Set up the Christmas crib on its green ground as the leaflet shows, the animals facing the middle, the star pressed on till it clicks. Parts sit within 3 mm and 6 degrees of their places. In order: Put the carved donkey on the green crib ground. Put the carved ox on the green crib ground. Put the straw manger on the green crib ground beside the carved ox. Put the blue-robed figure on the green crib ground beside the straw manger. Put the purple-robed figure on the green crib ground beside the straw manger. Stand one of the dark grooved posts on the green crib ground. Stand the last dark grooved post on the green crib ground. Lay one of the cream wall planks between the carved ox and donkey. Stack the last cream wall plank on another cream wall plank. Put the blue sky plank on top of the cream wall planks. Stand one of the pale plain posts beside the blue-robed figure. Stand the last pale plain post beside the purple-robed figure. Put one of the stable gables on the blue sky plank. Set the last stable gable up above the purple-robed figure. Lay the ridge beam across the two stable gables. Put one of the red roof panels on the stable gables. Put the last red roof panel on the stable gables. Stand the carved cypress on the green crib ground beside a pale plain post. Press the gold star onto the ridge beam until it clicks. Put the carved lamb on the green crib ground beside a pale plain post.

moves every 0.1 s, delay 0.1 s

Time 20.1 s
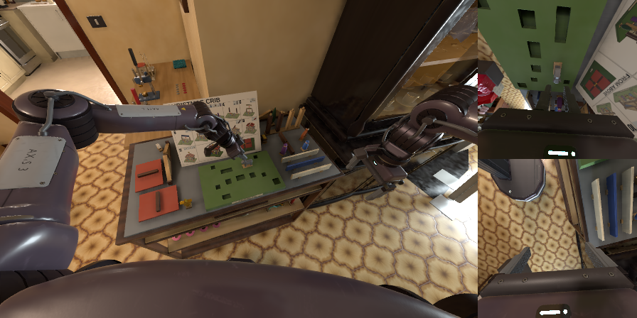C552 R600620318500600500489500599110e627537251 L504636361548586517469499595024e415545307 E504552

L499486499
L499490500
hold
hold
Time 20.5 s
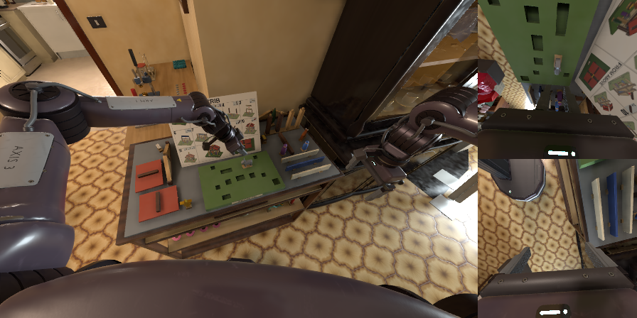C552 R600620317500600500489500599110e627537251 L504630361548586516469499595024e414543306 E504552

hold
L499499498
hold
hold
hold
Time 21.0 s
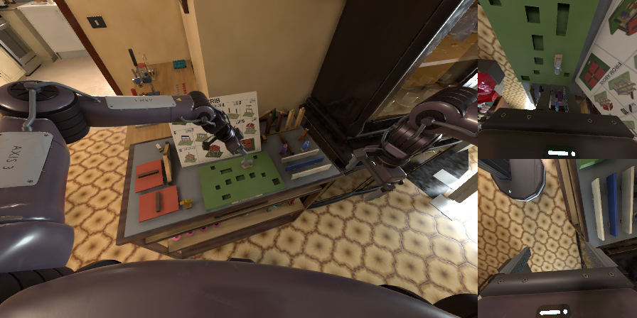C552 R600620317500600500489500599110e627537251 L504630361548586516469499595024e414543306 E504552

B501498503
B506490515
B513478533
B520468548
